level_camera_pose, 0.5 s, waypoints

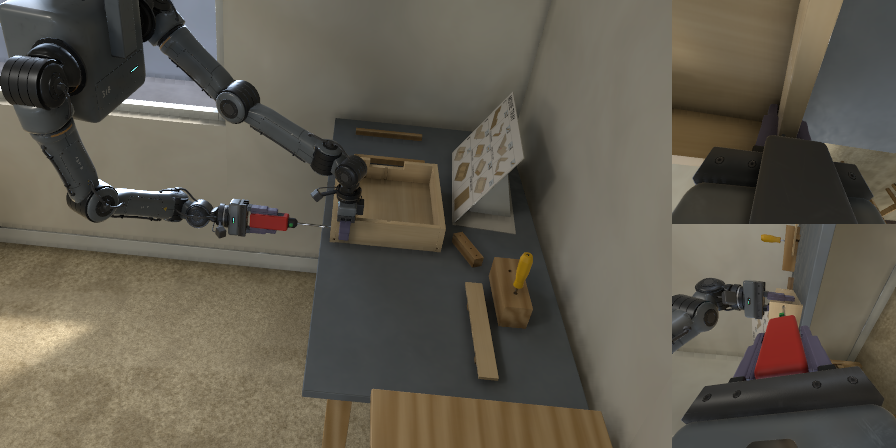R -87 1144 1486, 100 0 -6, -2 95 -30, 46. L 116 1160 1471, 0 100 0, -5 0 -100, 19. Base. Camera 1192, 5 61 79, 100 -8 0
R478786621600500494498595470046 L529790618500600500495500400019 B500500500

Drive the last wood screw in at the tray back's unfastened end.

R482785621600500494498596471036 L528790618499600500495500400000
